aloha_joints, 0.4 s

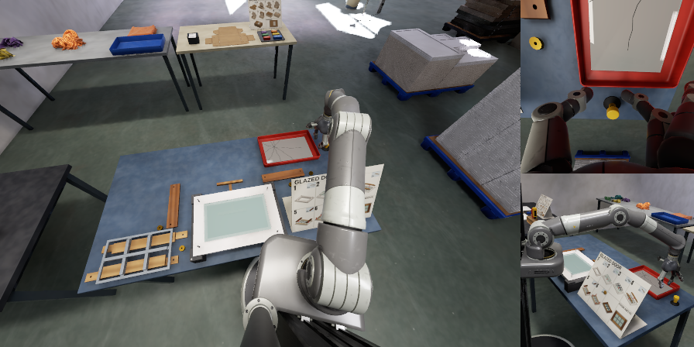R joints 1 68 -4 49 -17 75 -46, 802 -32 904, 0 1 -100, 94 35 0, 49, tips 0 -37 176, 30 125 156, 0 35 178, -30 124 158. Torso joints 824. Base. Head 11 57. Camera 10 171 1680, 53 10 -84, 19 -98 0
[0.017, 1.182, -0.070, 0.850, -0.288, 1.312, -0.803, 0.32, 0.000, -0.037, 0.176, 0.030, 0.125, 0.156, 0.000, 0.035, 0.178, -0.030, 0.124, 0.158, 0.824, 0.000, 0.000, 0.000, 0.194, 0.995]

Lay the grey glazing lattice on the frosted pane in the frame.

[0.018, 1.188, -0.069, 0.840, -0.292, 1.319, -0.814, 0.32, 0.000, -0.038, 0.176, 0.030, 0.126, 0.157, 0.000, 0.035, 0.178, -0.030, 0.125, 0.157, 0.824, -0.099, -0.008, 0.161, 0.193, 0.996]
